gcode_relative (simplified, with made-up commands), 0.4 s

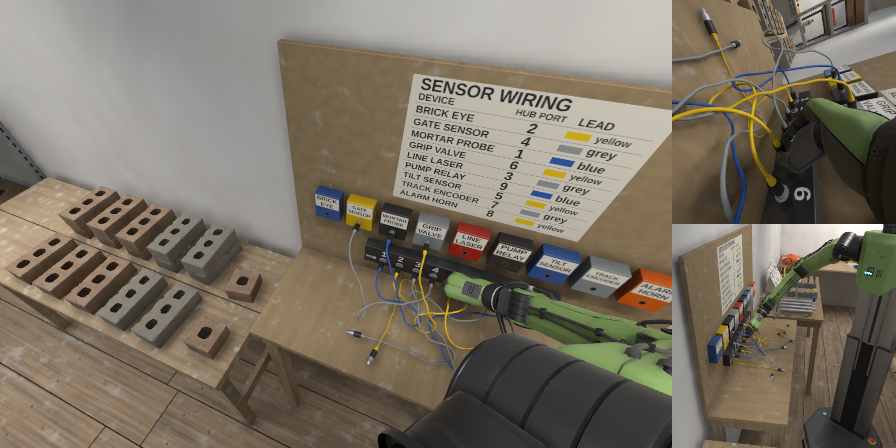R 320 -569 936, 42 -41 -81, 81 57 13, 2, tips 14 36 123, 16 61 125, 7 45 62, -11 44 56. Base. Head -34 46. Camera 117 -46 1674, 58 -39 -72, -56 -83 0

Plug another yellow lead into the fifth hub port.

G91 G1 X2.5 Y-4.6 Z-0.3 A0.2 B-1.0 C-0.3 S0.0
M100 (thumb) 0.6 4.6 -1.6
M100 (index) 0.9 -5.0 -2.0
